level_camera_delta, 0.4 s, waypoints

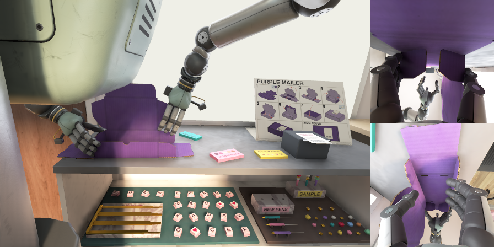R -58 204 685, -40 91 11, 6 15 -99, 57, tips 0 -38 145, 23 37 147, 0 36 146, -23 37 146. L -298 268 673, 83 56 5, -5 -1 100, 126, tips 0 74 145, 23 -68 148, 0 -73 146, -23 -72 146. Base. Camera 1029, 1 28 96, 100 -4 0

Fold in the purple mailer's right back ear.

R543522550502498513501t500500500i500500500m500500500r500501500 L501506499501500500488t500484505i500510503m500515504r500507503 B500500500
